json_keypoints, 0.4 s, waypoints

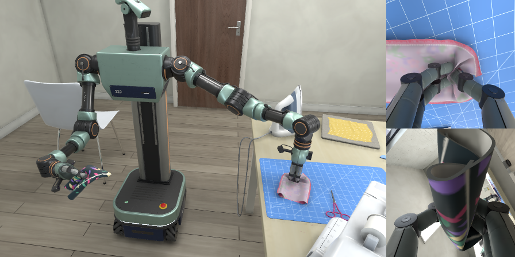R 625 -12 851, 37 91 18, -44 34 -83, 0, tips 0 -5 142, 12 8 143, -12 7 143. L 422 750 770, 1 0 -100, -94 34 -1, 0, tips 0 8 146, 12 -4 146, -12 -4 147. Camera 1298 466 1448, -87 -12 -48, -14 99 0
{"right": {"points": [580.1, -121.6, 829.9, 629.0, -15.6, 859.4, 620.3, -8.8, 842.7], "thumb": [0.0, -5.3, 142.4], "index": [11.5, 7.9, 142.7], "middle": [-11.5, 7.4, 142.8]}, "left": {"points": [421.2, 749.5, 889.8, 412.9, 753.4, 769.7, 431.7, 746.6, 769.9], "thumb": [0.0, 7.8, 145.9], "index": [11.5, -3.8, 146.3], "middle": [-11.5, -4.3, 147.0]}}

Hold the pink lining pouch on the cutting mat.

{"right": {"points": [580.3, -121.5, 829.8, 629.1, -15.5, 859.2, 620.4, -8.7, 842.6], "thumb": [0.0, 4.3, 137.6], "index": [11.5, -5.4, 136.1], "middle": [-11.5, -5.5, 136.5]}, "left": {"points": [422.6, 747.9, 909.8, 418.3, 751.2, 789.6, 437.1, 744.4, 790.4], "thumb": [0.0, -20.3, 128.2], "index": [11.5, 16.8, 134.7], "middle": [-11.5, 18.5, 134.3]}}
